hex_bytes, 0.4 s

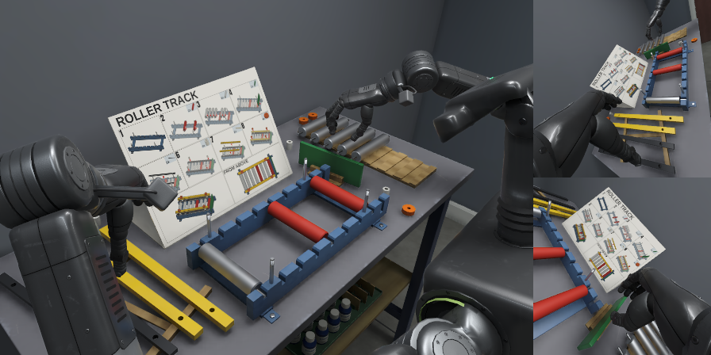R 201 531 978, -21 98 7, -95 -22 24, 38, tips 15 20 124, 21 73 126, 4 74 125, -13 73 122, -28 76 110. L -171 409 465, 1 98 17, -8 17 -98, 96, tips 15 12 123, 21 -106 124, 4 -106 125, -13 -107 122, -28 -104 102. Base. Camera 693, 1 56 83, 100 -2 0

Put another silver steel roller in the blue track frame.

38764E80F7DE761AD99AA8008008008008008008008008008008008008008008008017FB800800800800000800800800800800800800800800800800800800800800800800800
